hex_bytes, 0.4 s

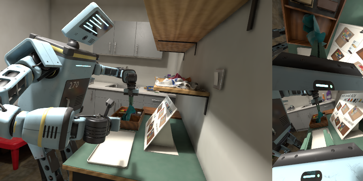R -90 238 646, 9 17 98, 100 -1 -9, 39. L -15 285 1139, 6 100 0, 98 -6 -18, 3. Base. Camera 1259, 1 15 99, 100 -9 0

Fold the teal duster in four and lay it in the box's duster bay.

800800800800800800A578049819788788037EEFFF800800800
